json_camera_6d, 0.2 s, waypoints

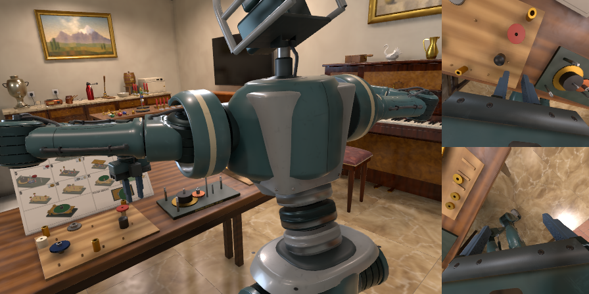R 376 -26 1060, 7 96 27, 100 -5 -7, 110. L -265 151 870, 6 96 29, 73 -24 63, 26. Base. Camera 1272, -6 -96 -28
{"right": {"position": [0.376, -0.026, 1.060], "rotation": [0.053, -0.273, 0.960, 0.996, -0.048, -0.069], "gripper": 0.110}, "left": {"position": [-0.265, 0.151, 0.870], "rotation": [-0.676, -0.173, 0.717, 0.735, -0.239, 0.635], "gripper": 0.026}, "base": [0.000, 0.000, 0.000]}

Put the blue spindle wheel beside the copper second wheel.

{"right": {"position": [0.376, -0.026, 1.060], "rotation": [0.053, -0.274, 0.960, 0.996, -0.049, -0.069], "gripper": 0.110}, "left": {"position": [-0.308, 0.166, 0.840], "rotation": [-0.701, -0.165, 0.694, 0.711, -0.244, 0.660], "gripper": 0.026}, "base": [0.000, 0.000, 0.000]}
